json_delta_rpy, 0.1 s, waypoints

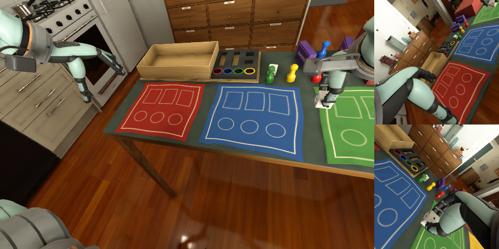R 583 7 122, 0 0 -100, 98 20 0, 21, tips 13 20 104, 17 54 105, 3 55 105. L 378 414 198, 0 0 -100, -100 0 0, 81, tips 13 10 103, 18 -89 104, 3 -90 105. Base. Head 35 34. Camera 245 53 397, 44 47 -76, 54 -82 -20

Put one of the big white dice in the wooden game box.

{"right": {"position": {"x": -1.2, "y": -0.3, "z": 0.8}, "rotation": {"roll": 0.0, "pitch": -0.1, "yaw": 0.3}, "grip": 0.09, "thumb": {"thumb_x": 1.2, "thumb_y": 13.1, "thumb_z": -3.1}, "index": {"index_x": -0.4, "index_y": -8.9, "index_z": -2.7}, "middle": {"middle_x": 0.2, "middle_y": -3.6, "middle_z": -1.3}}, "left": {"position": {"x": -0.7, "y": -0.1, "z": 0.3}, "rotation": {"roll": 0.0, "pitch": -0.1, "yaw": 0.0}}, "base": {"forward": 1.8, "left": 0.3, "turn_left": 0.2}}
